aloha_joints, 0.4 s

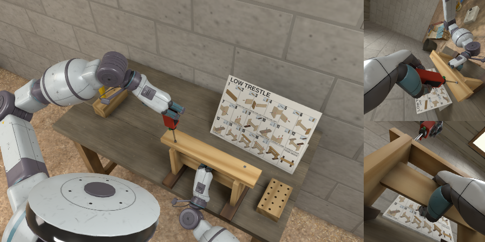R joints 56 34 -72 117 99 71 -83, 660 1 100, 98 5 -20, 20 1 98, 22, tips 22 30 149, 30 80 151, 6 65 151. L joints 117 65 -60 127 106 -63 -42, 591 142 409, 52 -12 -85, 13 99 -6, 34, tips 26 -31 152, 29 -87 155, 5 -83 155. Torso joints 409. Base. Camera 7 -301 1222, 53 36 -77, 52 -85 -4
[2.049, 1.134, -1.046, 2.212, 1.854, -1.092, -0.737, 0.28, 0.026, -0.031, 0.152, 0.029, -0.087, 0.155, 0.005, -0.083, 0.155, 0.977, 0.591, -1.255, 2.043, 1.732, 1.243, -1.450, 0.19, 0.022, 0.030, 0.149, 0.030, 0.080, 0.151, 0.006, 0.065, 0.151, 0.409, 0.000, 0.000, 0.000]

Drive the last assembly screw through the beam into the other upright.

[2.029, 1.134, -1.051, 2.204, 1.871, -1.087, -0.776, 0.16, 0.026, -0.070, 0.139, 0.029, -0.055, 0.145, 0.007, -0.068, 0.149, 0.977, 0.592, -1.253, 2.049, 1.741, 1.241, -1.459, 0.06, 0.024, 0.070, 0.136, 0.030, 0.066, 0.147, 0.006, 0.057, 0.149, 0.408, 0.000, 0.000, 0.000]
